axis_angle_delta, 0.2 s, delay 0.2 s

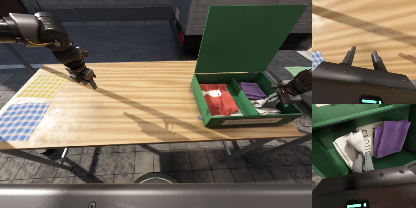R 539 -631 881, 29 -6 -96, 96 6 28, 8. L 586 351 952, 20 9 -97, -37 -91 -16, 49. Base. Head 0 52. Camera 125 0 1376, 62 0 -79, 0 -100 0

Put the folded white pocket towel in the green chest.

right position: 1.8 0.0 -2.2; rotation: 0.13 0.99 -0.10 3.6; gripper: 0.4
left position: 0.0 0.0 0.0
base: 0.0 0.0 0.0
